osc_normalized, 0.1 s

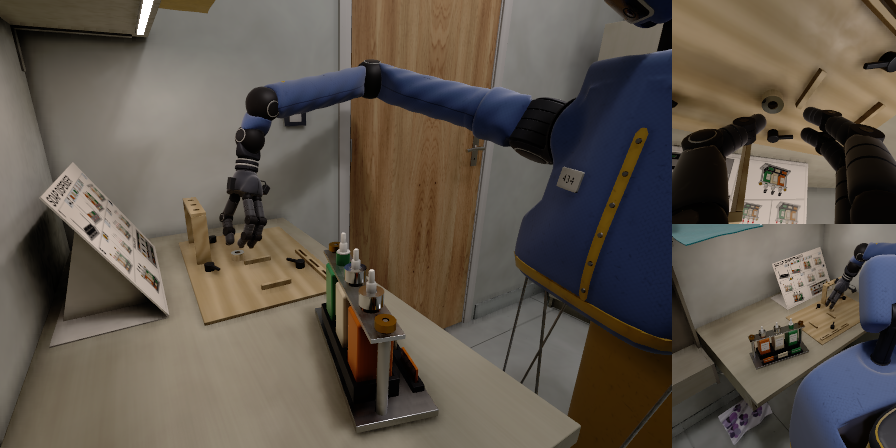R 828 -360 70, 17 32 -93, -66 74 13, 47, tips 0 -35 177, 15 34 178, -15 34 178. Base. Camera 733 552 401, -17 -93 -31, -98 18 0

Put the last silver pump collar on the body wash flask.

[0.014, -0.024, 0.001, -0.112, 0.070, -0.031, 0.51, 0.000, 0.015, -0.012, 0.000, -0.014, -0.006, 0.000, -0.014, -0.006, 0.000, 0.000, 0.000]
